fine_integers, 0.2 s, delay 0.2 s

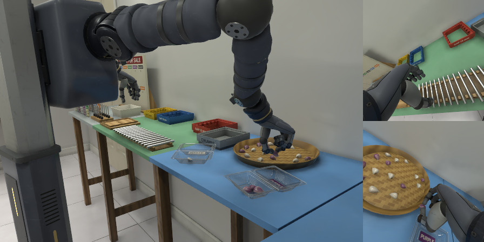R 397 -480 54, 0 -1 -100, 86 -50 1, 1, tips 18 34 106, 19 57 107, 6 43 65, -10 40 58, -21 40 53. L 420 220 185, 0 0 -100, -100 0 0, 60, tips 15 -10 124, 21 -84 125, 4 -84 125, -12 -85 122, -27 -87 109. Camera -387 -807 352, 73 65 -22, 66 -75 -5
39653,-48017,5430,27174,15609,-16,132,1764,3375,10630,1901,5675,10734,619,4338,6516,-957,4045,5814,-2129,4047,5264,41990,21981,18488,22227,-22174,2,5966,1509,-973,12428,2096,-8445,12545,408,-8434,12539,-1242,-8527,12166,-2748,-8690,10878

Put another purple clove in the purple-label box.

32357,-48538,5906,24652,19468,37,58,1764,3738,10470,1955,5329,10559,618,4442,6387,-1056,4145,5714,-2115,4118,5196,42003,21978,18476,22228,-22173,2,5967,1520,-944,12429,2093,-8463,12546,405,-8419,12536,-1245,-8511,12165,-2748,-8694,10876
